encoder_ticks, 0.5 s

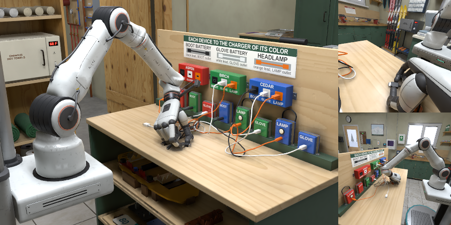R joints -17 39 95 -58 103 161, 542 -5 -4, 17 -42 -89, -91 -42 2, 8, tips 27 47 152, 26 89 155, 9 63 90, -14 59 80, -31 59 73. Torso joints 517. Base. Camera -312 -1111 570, 55 78 -30, 81 -58 -2
1849,2496,3125,1390,3218,3880,8,27,47,152,26,89,155,9,63,90,-14,59,80,-31,59,73,517,0,0,2048

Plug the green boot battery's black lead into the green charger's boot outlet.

1849,2493,3127,1395,3216,3878,15,25,41,154,25,94,156,9,63,93,-14,59,82,-31,58,74,516,0,0,2048
